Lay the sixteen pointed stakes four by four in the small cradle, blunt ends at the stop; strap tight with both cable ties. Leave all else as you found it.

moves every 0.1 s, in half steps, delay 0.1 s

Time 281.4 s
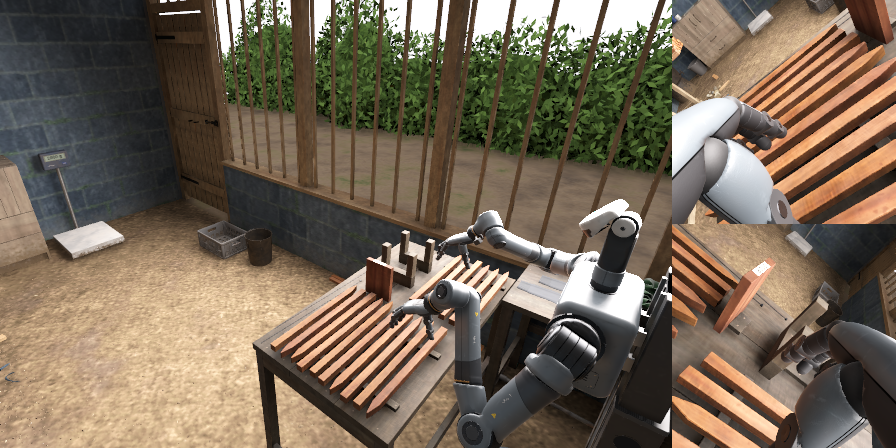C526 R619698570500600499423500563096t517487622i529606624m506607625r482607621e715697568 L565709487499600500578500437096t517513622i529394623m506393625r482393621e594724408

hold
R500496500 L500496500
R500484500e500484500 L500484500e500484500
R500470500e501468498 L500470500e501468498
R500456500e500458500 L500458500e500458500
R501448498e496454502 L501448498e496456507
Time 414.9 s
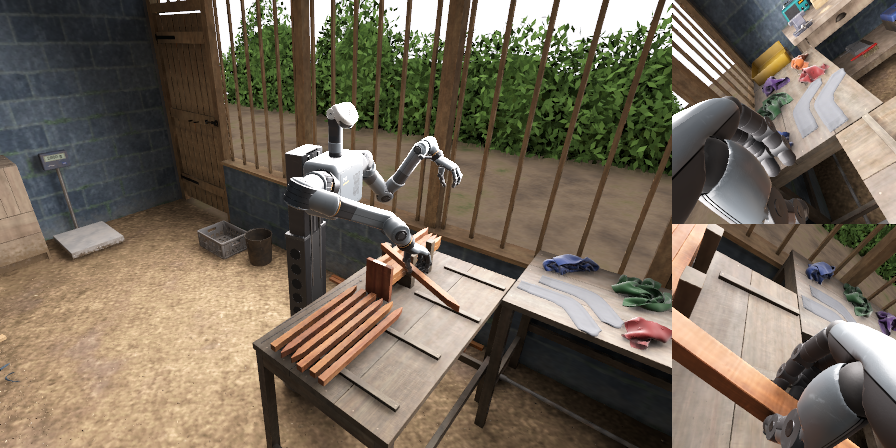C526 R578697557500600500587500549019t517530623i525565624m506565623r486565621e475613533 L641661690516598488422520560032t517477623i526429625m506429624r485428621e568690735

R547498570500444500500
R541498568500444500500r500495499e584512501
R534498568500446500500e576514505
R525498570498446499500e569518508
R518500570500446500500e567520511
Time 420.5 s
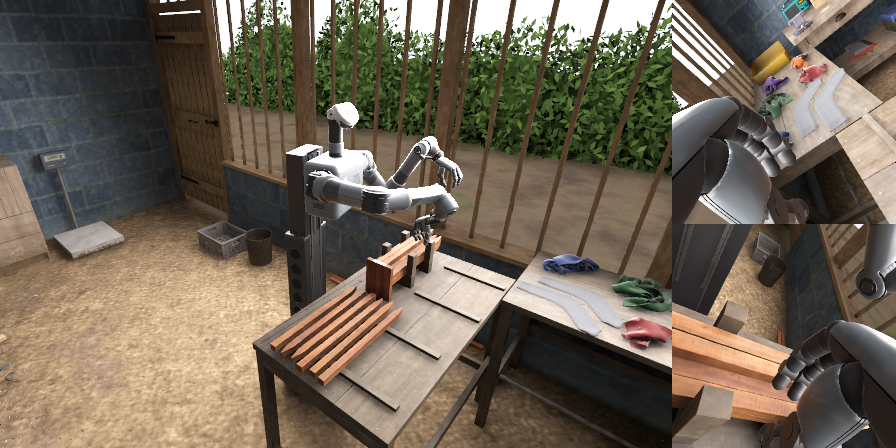C526 R595697611500600500458500591031t517523623i526570624m506571624r485571621e534625548 L642661690516598488422520560032t517477623i526429625m506429624r485428621e569690735

R486498421501564498500e418478450
R486500421501564498500e417476459
R487500419500564500500e419476467
R485498418500564500500e417476473
R480500419500564500500e417476480
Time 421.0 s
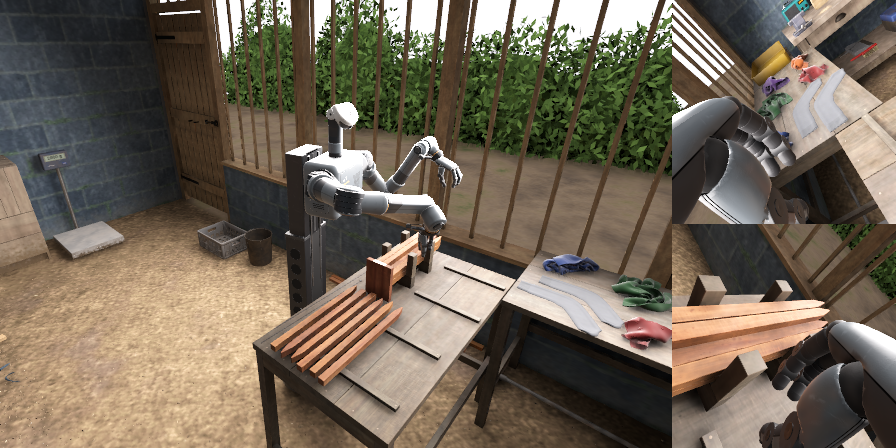C526 R591697588500600500520500598031t517523623i526570624m506571624r485571621e511619535 L641661690516598488422520560032t517477623i526429625m506429624r485428621e569691735

R471500418500564500500e415476486
R464498418500564500500e409476492
R456498415500566500500e403478497
R445500413500566500500e398486504
R440500414501564498500e397492510
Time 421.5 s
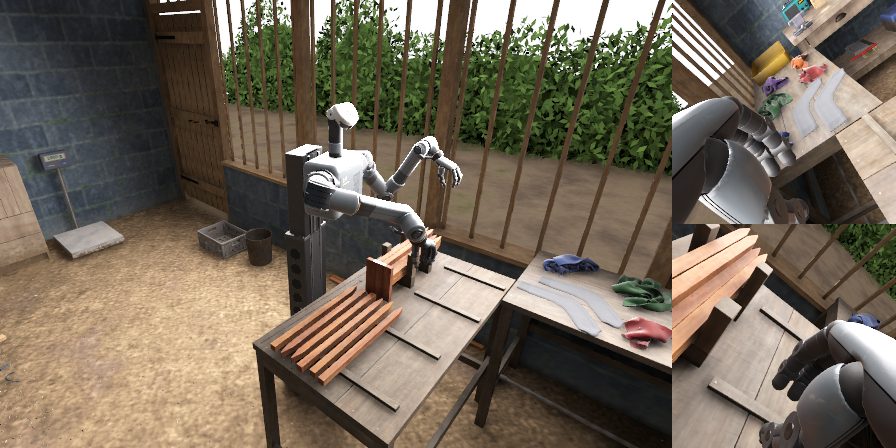C526 R583697565500600500573500568031t517523623i526570624m506571624r485571621e487613532 L641661690516598488422520560032t517477623i526429625m506429624r485428621e569691735

R436500416501564498500
R435500418500564500500
R434502415502564501500
R435504413502564501500
R433508414499564502500
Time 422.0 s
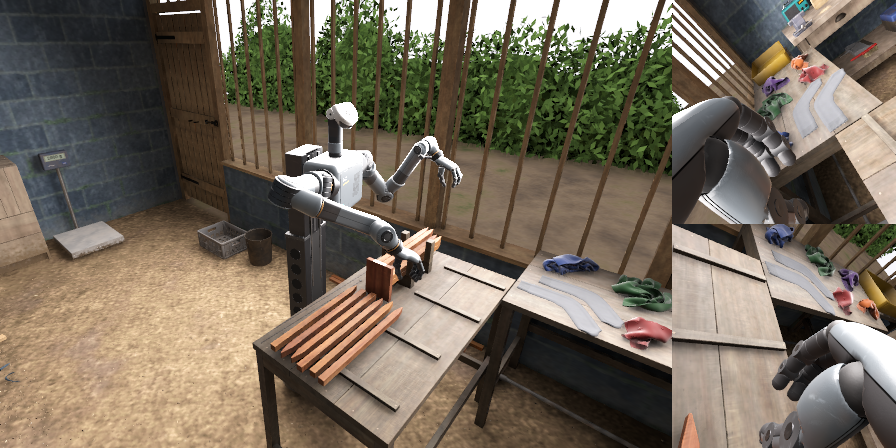C526 R566697542501600501599499513031t517523623i526570624m506571624r485571621e460613537 L641661690516598488422520560032t517477623i526429625m506429624r485428621e569690735

R427522415499564502500
R425538421500560500500
R423558432500552500500
R425574443500542500500
R429588452500536500500
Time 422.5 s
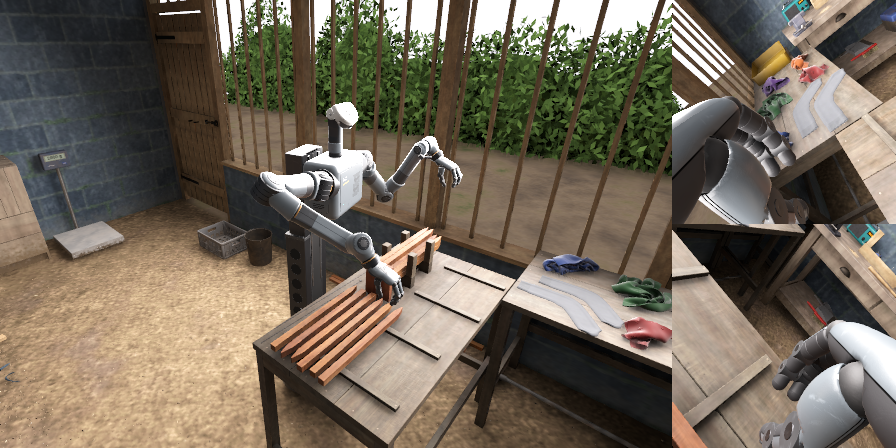C526 R546705520500600500591500458031t517523623i526570624m506571624r485571621e446613544 L641661690516598488422520560032t517477623i526429625m506429624r485428621e569690735

R436594459499530502500
R448596470499524502500
R463592480500516500500
R478576490501508498500e542522470
R492552497501504498500e528524480
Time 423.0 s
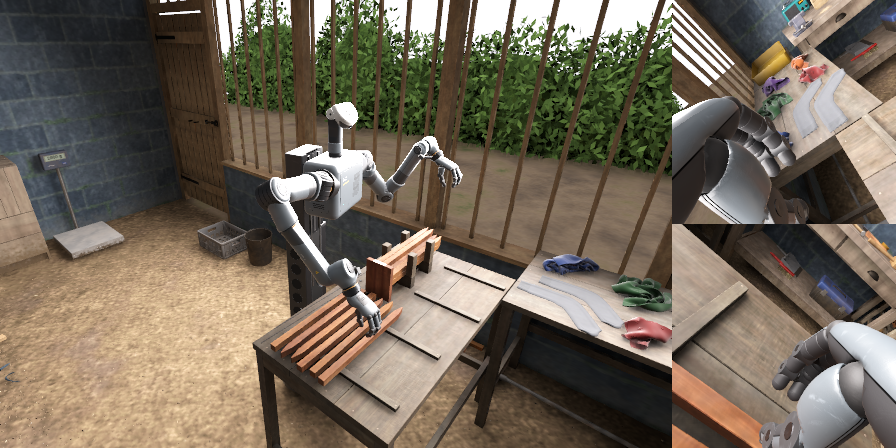C526 R530730510500600500577500436031t517523623i526570624m506571624r485571621e453617539 L641661690516598488422520560032t517477623i526429625m506429624r485428621e569690735

R499528502
R502506501500500500500
hold
hold
R500514500
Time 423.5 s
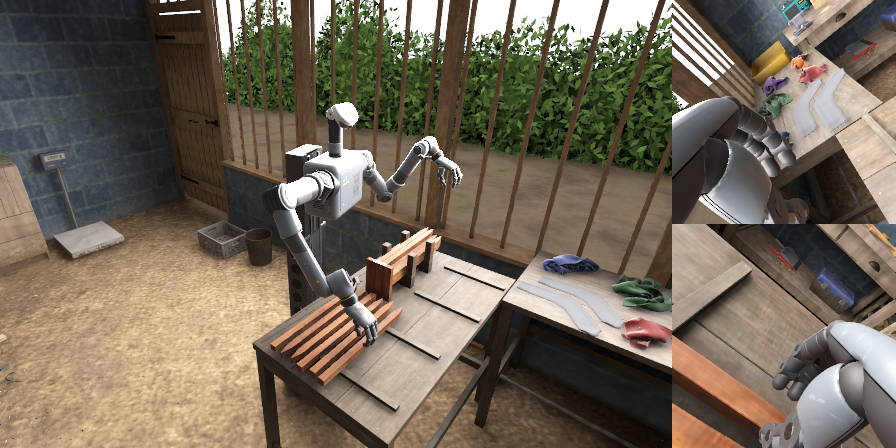C526 R529737509500600500576500434031t517523623i526570624m506571624r485571621e457620536 L641661690516598488422520560032t517477623i526429625m506429624r485428621e569691735

R500528500
R502532497
R505526496
R504514498
hold
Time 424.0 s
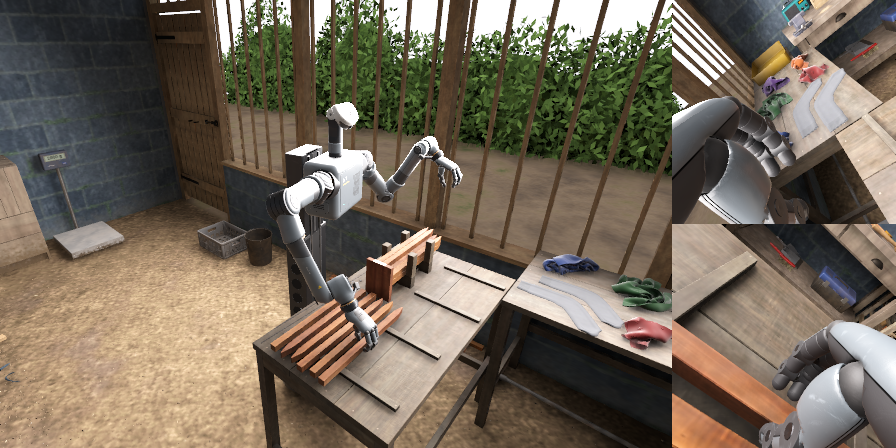C526 R530744509500600500576500435032t517522623i526570624m506571624r485571621e460623534 L641661690516598488422520560032t517477623i526429625m506429624r485428621e569691735

hold
R500500500
Rt500502500i500498500m500498500r500497500
Rt500508500i499493500m500492500r501491500
Rt500504500i500497500m500498500r500495500
R500498500t501509498i500497499m500500499
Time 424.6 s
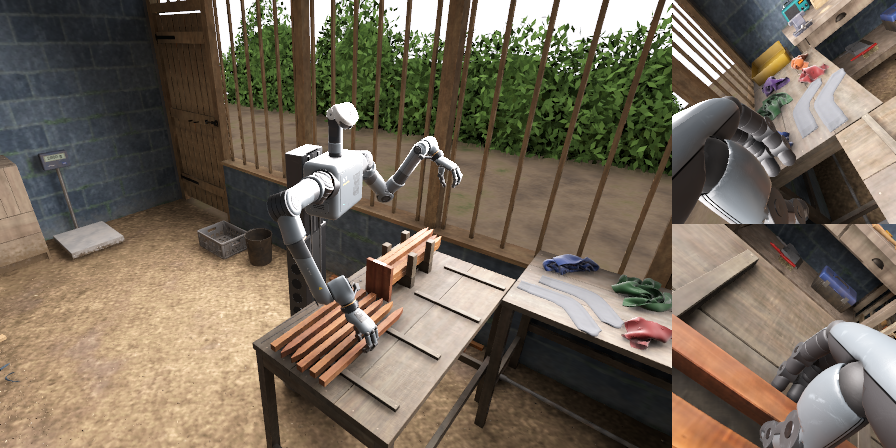C526 R530744509500600500576500434025t517525624i525567625m506566625r486566621e461624534 L641661690516598488422520560032t517477623i526429625m506429624r485428621e569691735

Rt502519494i499493497m500498498r500499499
Rt504531487i499485495m500493497r500496499
Rt503530487i499483494m500492497r501493498
Rt503530487i498480493m500490497
hold
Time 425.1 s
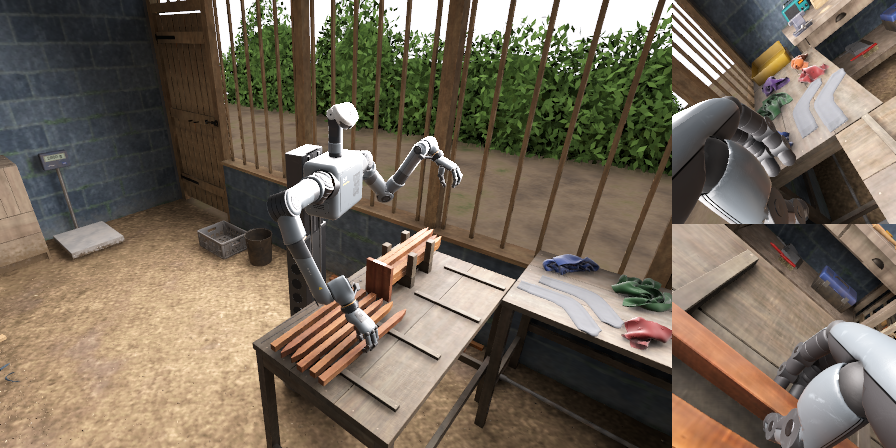C526 R530744509500600500576500435019t518531622i525567624m506567623r486566621e461624534 L641661690516598488422520560032t517477623i526429625m506429624r485428621e569691735

hold
R500494500t503530487
R502476501
R507454504
R525436524
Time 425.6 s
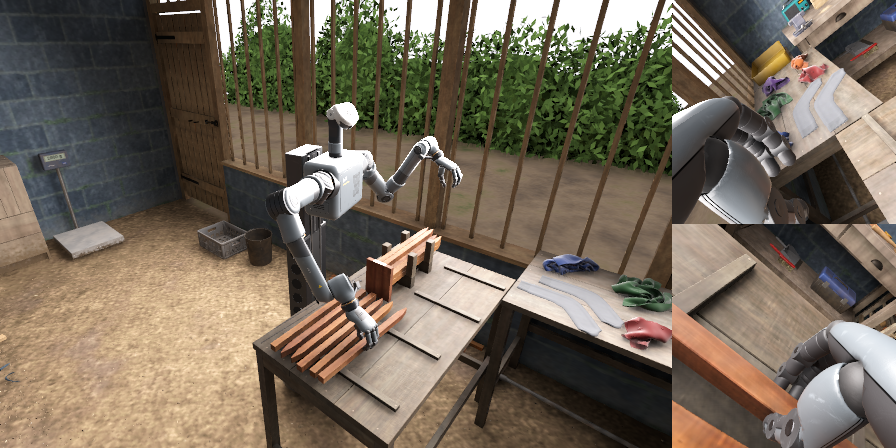C526 R530741509500600500576500434019t517530622i525566624m506566624r486565621e460623535 L641661690516598488422520560032t517477623i526429625m506429624r485428621e569691735

R546426543498500499500
R564438562
R578454574
R585464579
R586466580
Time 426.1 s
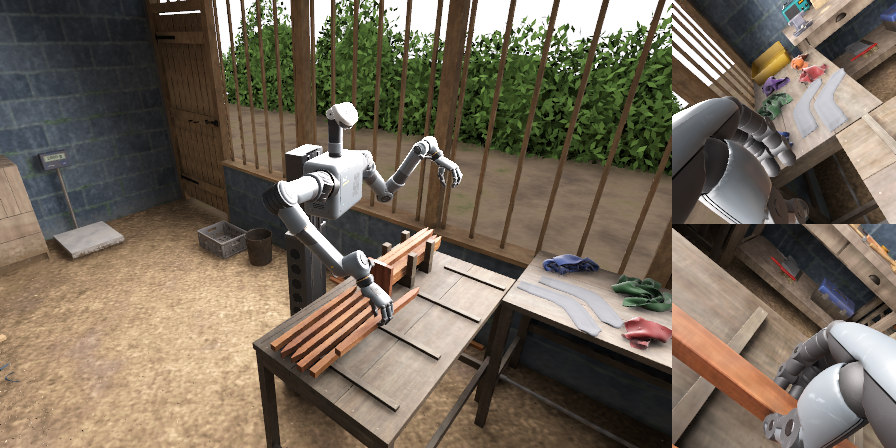C526 R546725524500600500575500434019t517530622i525566624m506566624r486565621e458618537 L641661690516598488422520560032t517477623i526429625m506429624r485428621e569691735

R585466579
R586464580e577506479
R585464581e586504483
R583464580e592502489
R582466582
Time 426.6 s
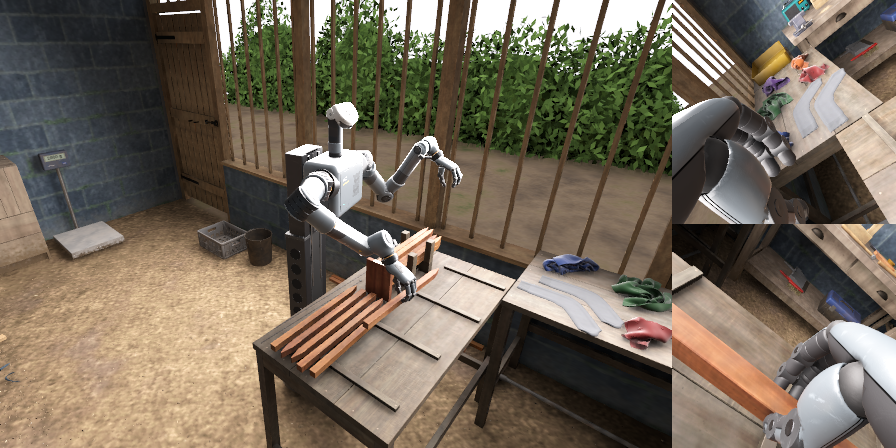C526 R569716545499600500576500435019t517530622i525566624m506566624r486565621e476620531 L641661690516598488422520560032t517477623i526429625m506429624r485428621e568690735

R581466583
R575466589
R567468593e602498520
R561468599e600494526
R556470603e598498534
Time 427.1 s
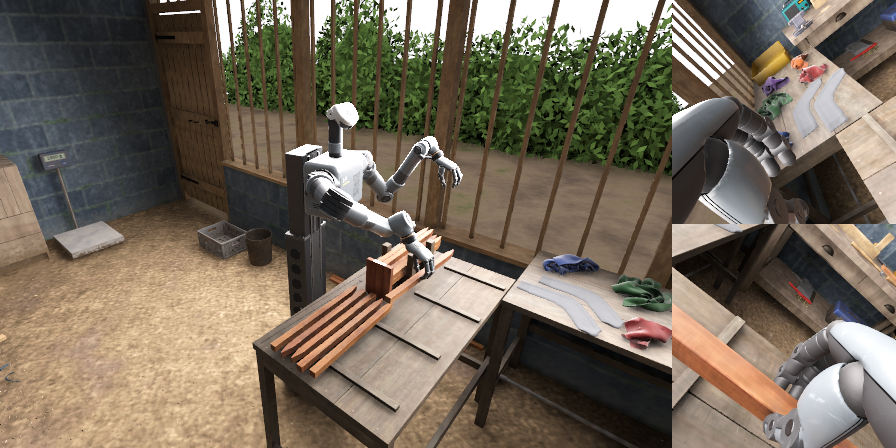C526 R589708569499600500576500435019t517530622i525566624m506566624r486565621e503621532 L641661690516598488422520560032t517477623i526429625m506429624r485428621e569691735

R552472605501500498500e595500542
R551472607e592500550
R548470607e587498556
R540474609e581502562
R519478612e572498565
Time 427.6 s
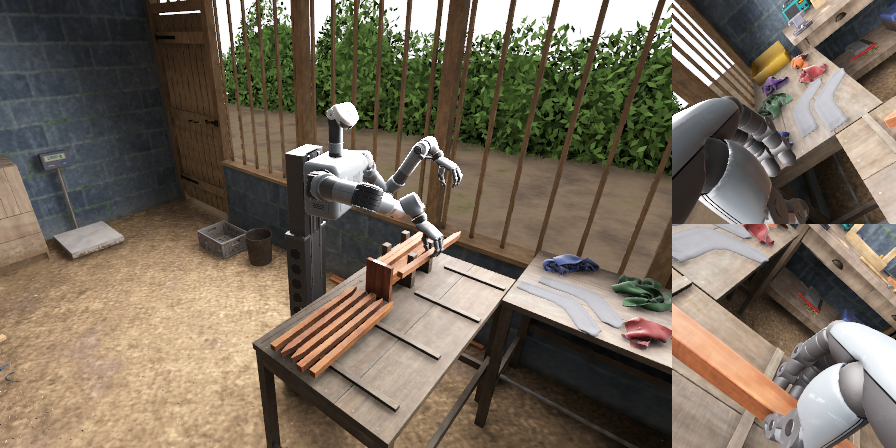C526 R603700598500600500576500434019t517530622i525566624m506566624r486565621e529621545 L641661690516598488422520560032t517477623i526429625m506429624r485428621e569691735

R495484615501496498500
R469496611
R451512602500496500500
R453542577500496500500e537526549
R467566553500496500500e530532542
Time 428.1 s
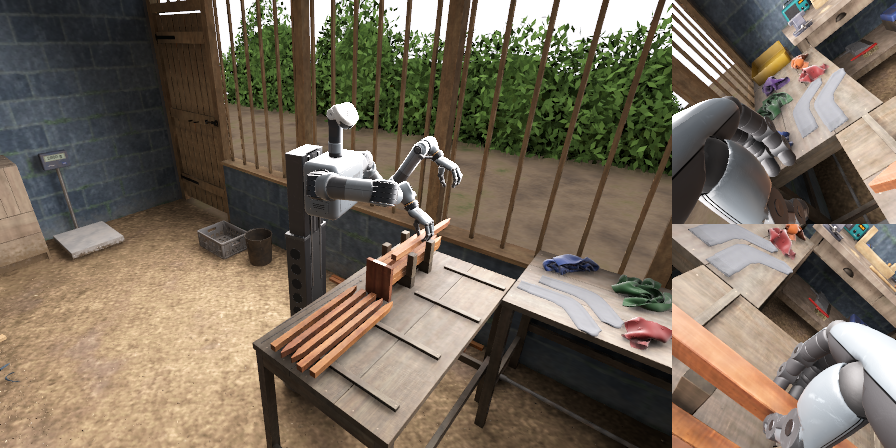C526 R597700628500600500577500437019t517530622i525566624m506566624r486565621e545623561 L641661690516598488422520560032t517477623i526429625m506429624r485428621e569691735

R483566525
R493552507
R498528499t502530487r501493498
hold
hold
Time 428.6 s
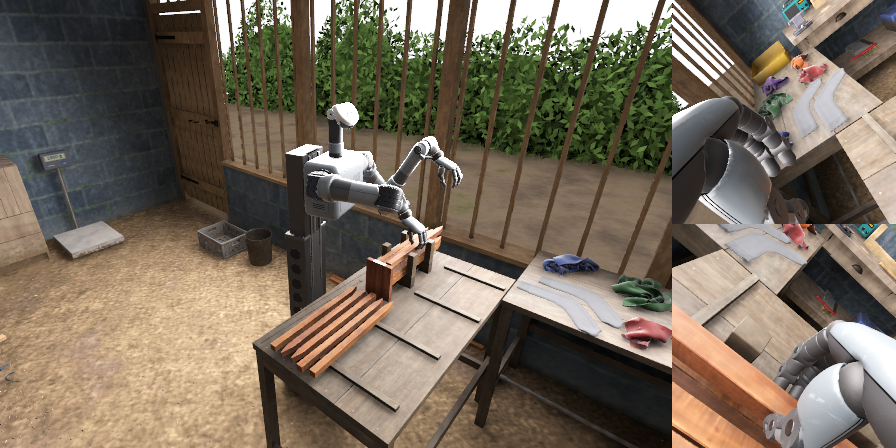C526 R594713633500600500578500438019t517530622i525566624m506566624r486565621e550631568 L641661690516598488422520560032t517477623i526429625m506429624r485428621e569691735

hold
R485500497
R472502495501498498500
R471508497
R478512500
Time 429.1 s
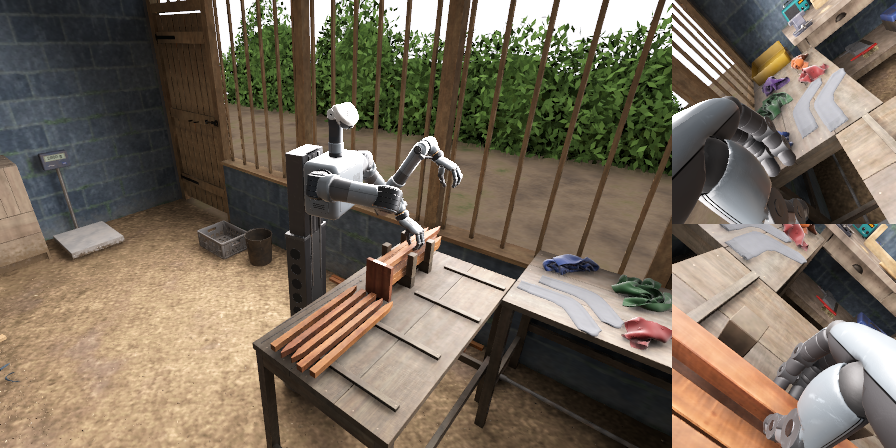C526 R590714632501600500579500438019t517530622i525566624m506566624r486565621e549631566 L641661690516598488422520560032t517477623i526429625m506429624r485428621e569691735

R488508499
hold
hold
hold
R496502499t501523492i499485496m500493498r500495498
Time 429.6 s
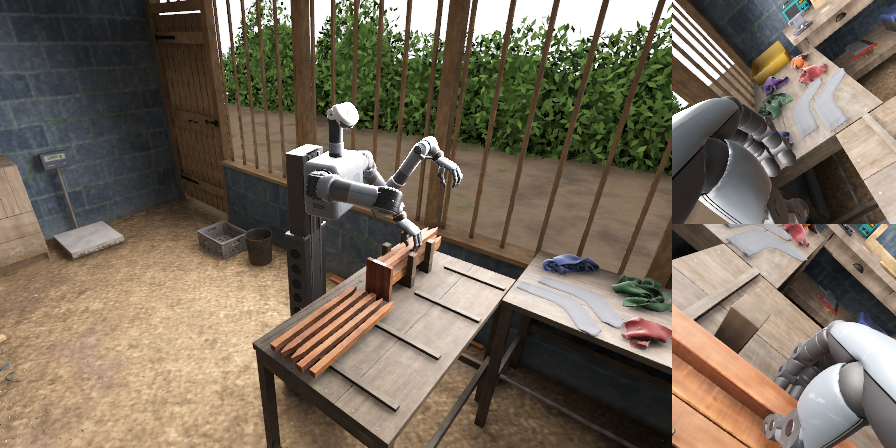C526 R589715632501600500579500438019t517530622i525566624m506566624r486565621e549632566 L641661690516598488422520560032t517477623i526429625m506429624r485428621e569691735

R494502498501500503500t500508498i500495499m500497499r500498500
R494502498504500508500t500499500i500501500m500501500r500501500
R494504501509502511500t500499500m500501500r500501500
R494506501513500516500t500498500i500501500m500502500r500502500e491500484
R494506501519500522500t500498500i500501500m500502500r500502500
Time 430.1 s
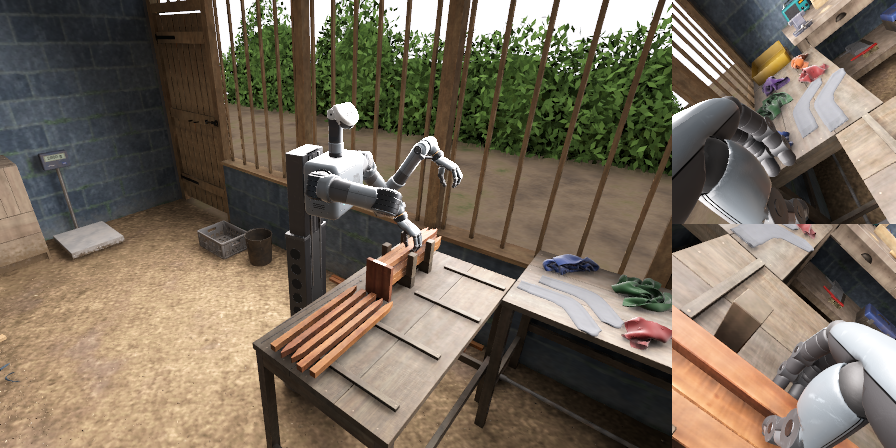C526 R588716632495600505578507438023t517529623i526569624m506568624r486567621e548633564 L642661690516598488422520560032t517477623i526429625m506429624r485428621e569691735

R496508499520500528500t500496500i500501500m500502500r500502499
R497508501522500529500t500497500i500500499m500501499r500501499
R497508501519500525500r500501499
R499506502517500518500
R501502498i500497499m500498499r500499500
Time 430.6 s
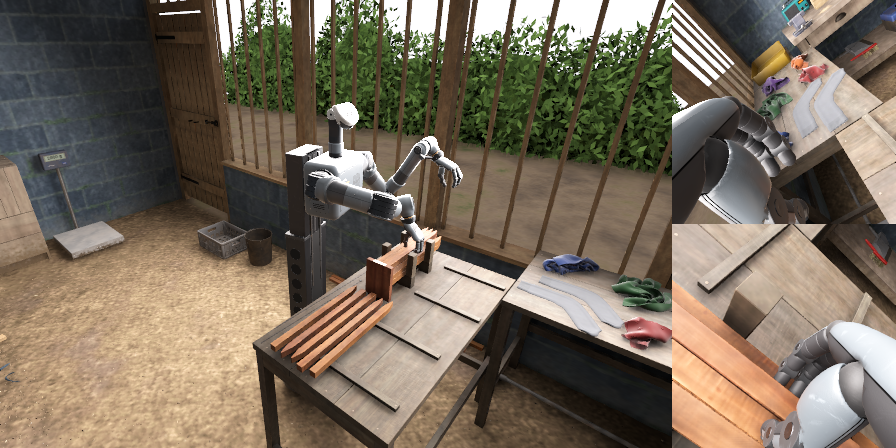C526 R587718632473594522573535442031t517525623i526573624m506572624r485571621e544634559 L641661690516598488422520560032t517477623i526429625m506429624r485428621e569691735

R502496497500500500500i500496499m500497499
R502476501491502489500m500497499e507480507
R500452500485502480500i500497500m500498500e508460510
R504426493476504472500m500500501
R516414480472506467500t500498500i500500501r500502500
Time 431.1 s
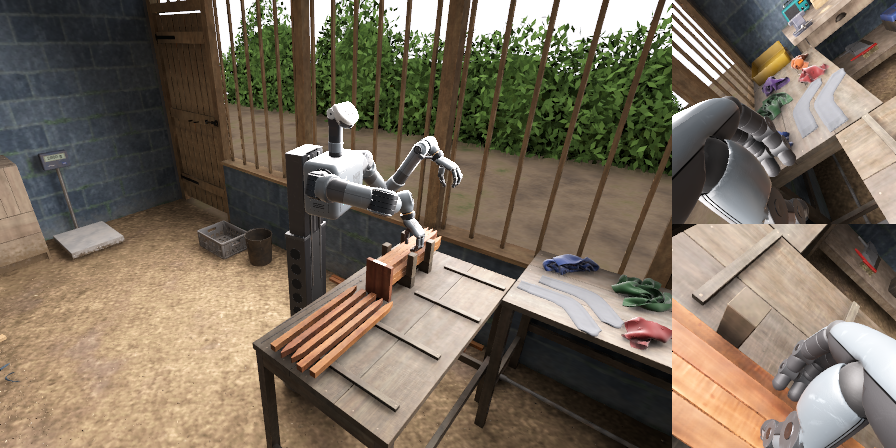C526 R588711631481597516575525439028t517525623i526569623m506570623r485570621e544631559 L641661690516598488422520560032t517477623i526429625m506429624r485428621e568690735

R537428455476504472500i500501501
R558452428483504482500t500498501e479462481
R561480406491502492500e465478462
R550500394i500501500e456492451
R520514388m500501501e444498443
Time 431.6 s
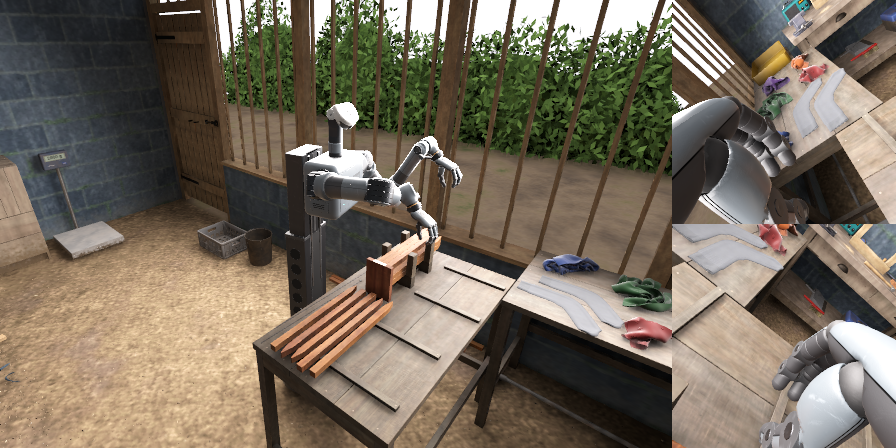C526 R601698614500600500576500435031t517523624i526570624m506570624r485572621e541620556 L641661690516598488422520560032t517477623i526429625m506429624r485428621e569691735

R489522384e428502435
R465522390e420500439
R453526391e413500444
R448526395e408502450
R447526397e405502458
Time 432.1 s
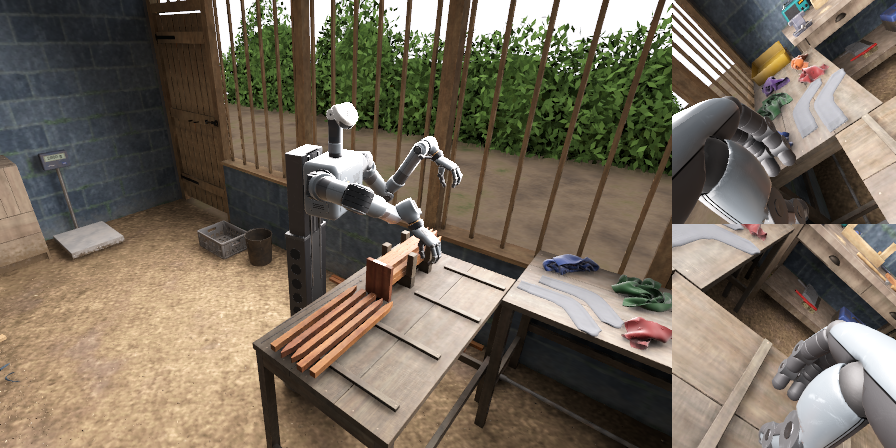C526 R595704583500600500576500435032t517523624i526571624m506571625r485572621e521620540 L641661690516598488422520560032t517477623i526429625m506429624r485428621e569691735

R443526399e401502465
R437526400e398500472
R429524404
R424524408
R420522415
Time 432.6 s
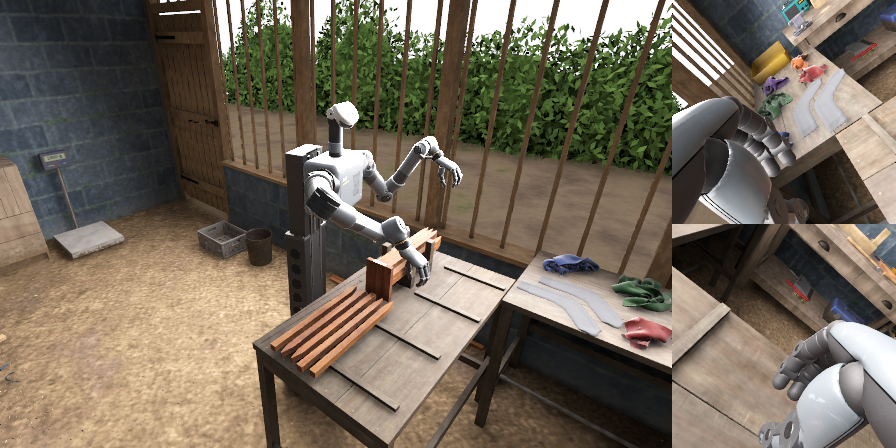C526 R578711556500600500576500435032t517523624i526571624m506571625r485572621e493620531 L641661690516598488422520560032t517477623i526429625m506429624r485428621e568690735

R416520417
R415520419
R414520420
R412520419499500502500
R414520420
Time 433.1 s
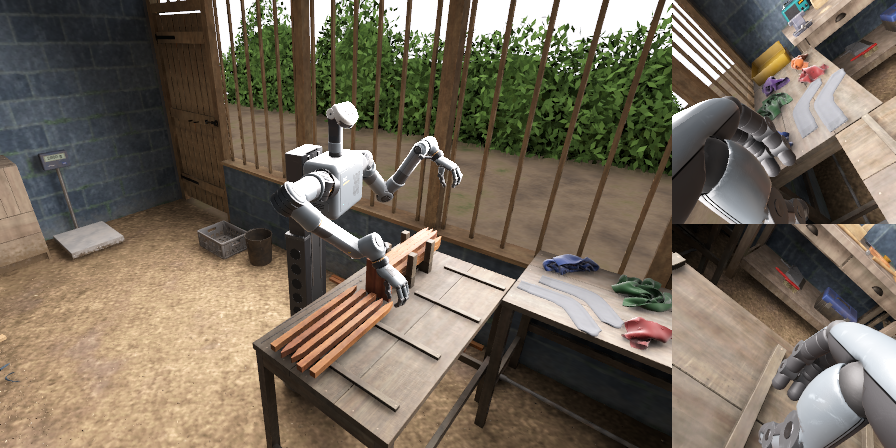C526 R555716533500600500576500434032t517523624i526571624m506571625r485572621e465618534 L641661690516598488422520560032t517477623i526429625m506429624r485428621e568690735

R414520420
R410520425
R403524444
R401530467
R423550499
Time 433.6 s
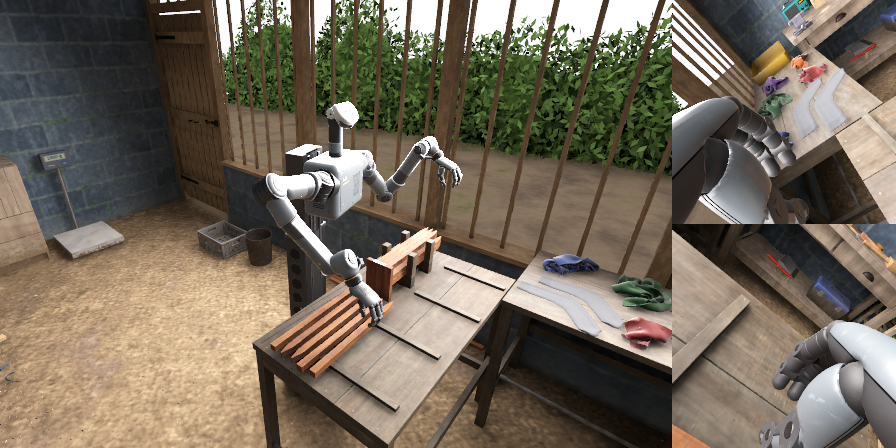C526 R530722515500600499576500434032t517523624i526571624m506571625r485572621e448614543 L641661690516598488422520560032t517477623i526429625m506429624r485428621e568690735

R449568521502498501500
R478564519
R494550508
R501528503
hold
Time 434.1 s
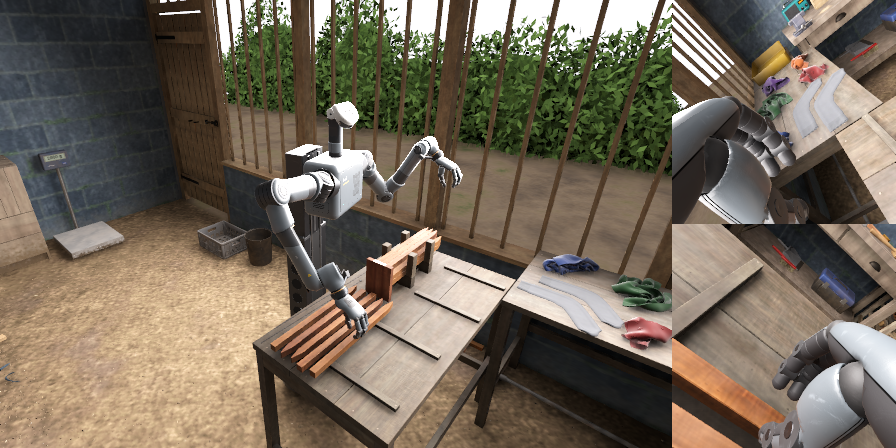C526 R521737518500600500576500435032t517523624i526571624m506571625r485572621e451616540 L641661690516598488422520560032t517477623i526429625m506429624r485428621e568690735

hold
hold
hold
R501500498
R501508498
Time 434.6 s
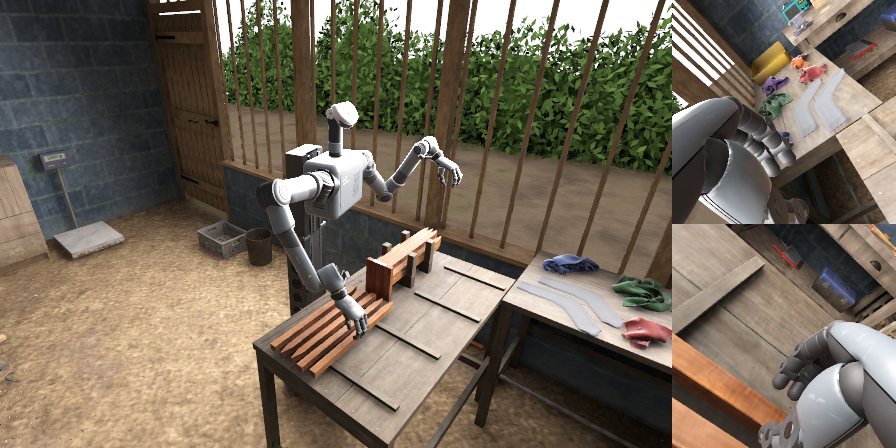C526 R521737518500600500576500435032t517523624i526571624m506571625r485572621e452617540 L641661690516598488422520560032t517477623i526429625m506429624r485428621e568690735

R503522499
R506530499
R508530496
R505522496
hold
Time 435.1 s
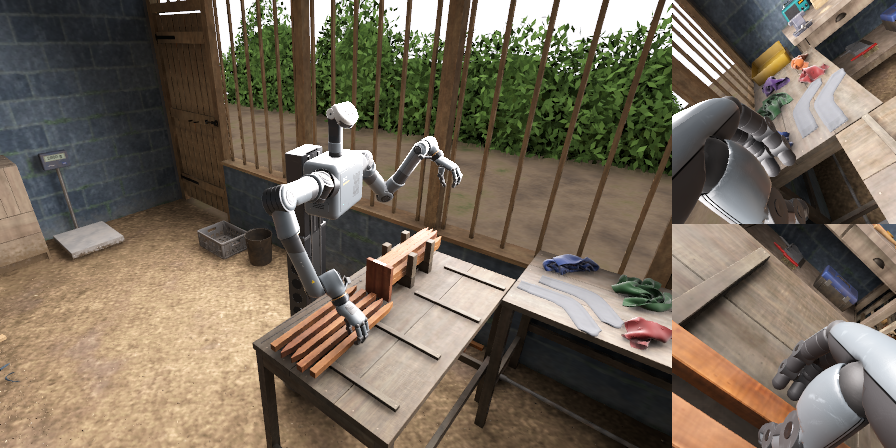C526 R522744517500600500576500435033t517522624i526571624m506571625r485572621e457620536 L641661690516598488422520560032t517477623i526429625m506429624r485428621e568690735

hold
R500500500
hold
Rt500506500i500495500m500494500r500495500
Rt500511500i499490500m500489500r501489500e492504502
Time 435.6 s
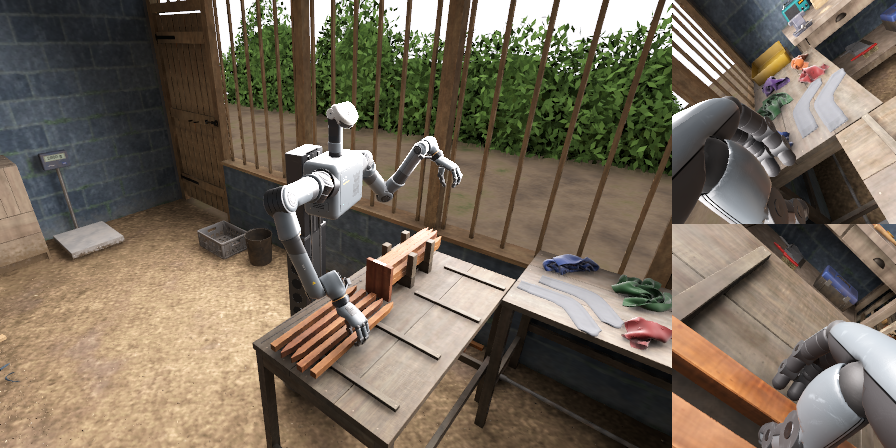C526 R522744517500600500576500435032t517522624i526571624m506571625r485571621e458621536 L641661690516598488422520560032t517477623i526429625m506429624r485428621e568690735

Rt500505499i500499500m500499499r500495500
Rt501514496i500496498m500500498
Rt503526490i499490496m500496497r500500499
Rt504532486i499484494m500492497r500494498
Ri499483494
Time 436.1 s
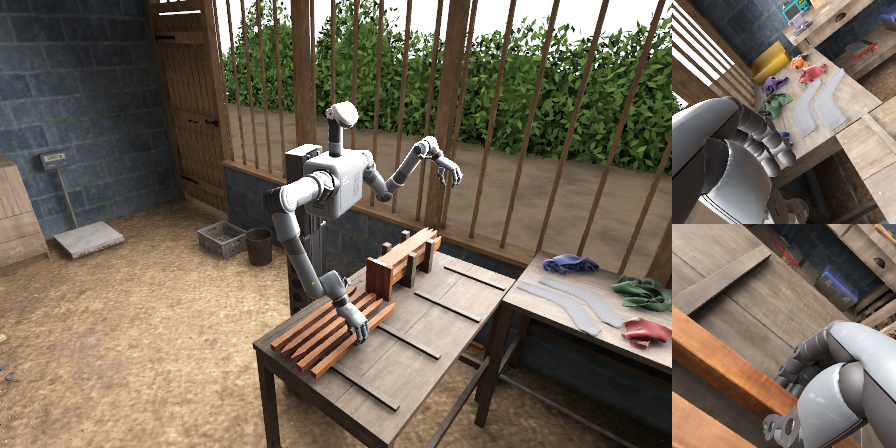C526 R522744517500600500576500435020t517531623i525567624m506567624r486567621e457621536 L641661690516598488422520560032t517477623i526429625m506429624r485428621e568690735

R500498500t503531487i498480493m500489496
hold
hold
R500486500
R500466500
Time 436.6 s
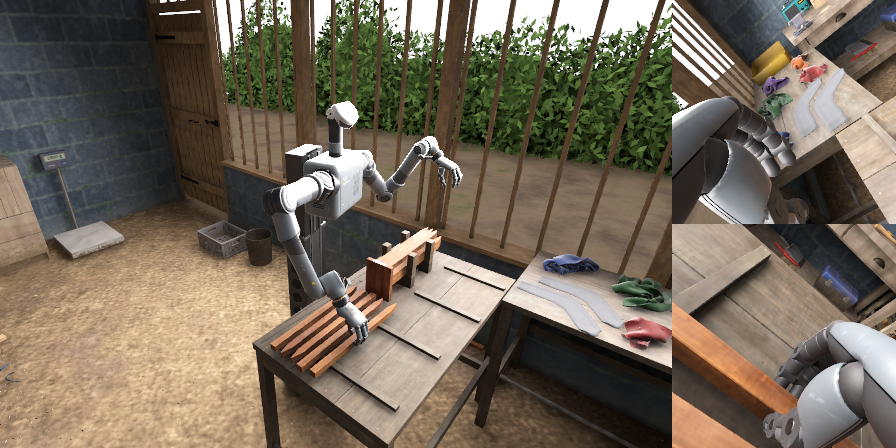C526 R522744517500600500576500435019t517531623i525566624m506566624r486566621e457621536 L641661690516598488422520560032t517477623i526429625m506429624r485428621e568690735

R508442496
R519420486
R543412483498500499500
R569424491
R584444515500502500500
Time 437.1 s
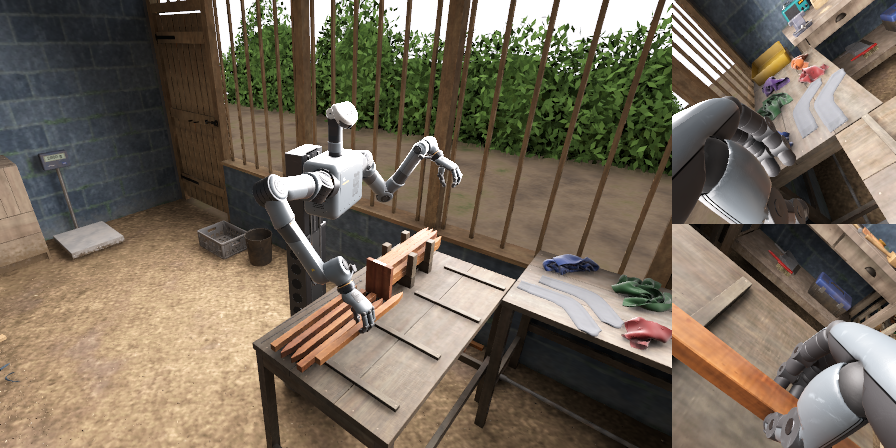C526 R529726514500600500576500435019t517531623i525566624m506566624r486566621e449614542 L641661690516598488422520560032t517477623i526429625m506429624r485428621e568690735

R589464547
R589474569
R585478579
R583478580
R583480580
